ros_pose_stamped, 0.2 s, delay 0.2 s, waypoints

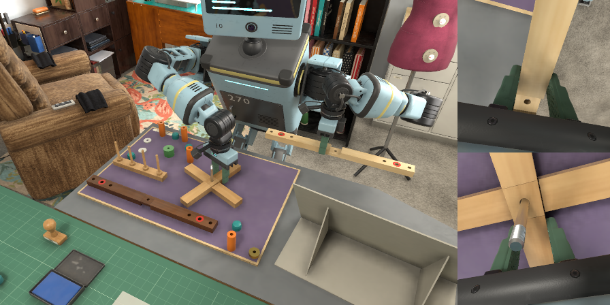R 479 43 31, -1 1 -100, -34 -94 0, 33. L 314 330 134, 0 0 -100, -100 -1 0, 33. Base. Camera 1235 411 798, -71 -32 -62, -42 91 1
right_pose: {position: {x: 0.4795, y: 0.0429, z: 0.0307}, orientation: {x: -0.985, y: 0.173, z: 0.004, w: 0.003}}
right_gripper: {position: 0.0333}
left_pose: {position: {x: 0.3137, y: 0.3302, z: 0.1343}, orientation: {x: 0.710, y: -0.704, z: -0.002, w: 0.001}}
left_gripper: {position: 0.0335}
base: {forward: 0.0000, left: 0.0000, turn_left: 0.000}

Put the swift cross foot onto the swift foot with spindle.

right_pose: {position: {x: 0.4776, y: 0.0431, z: 0.0297}, orientation: {x: -0.985, y: 0.173, z: 0.000, w: 0.005}}
right_gripper: {position: 0.0005}
left_pose: {position: {x: 0.3141, y: 0.3306, z: 0.1345}, orientation: {x: 0.710, y: -0.704, z: 0.001, w: 0.002}}
left_gripper: {position: 0.0238}
base: {forward: -0.0001, left: -0.0001, turn_left: 0.000}
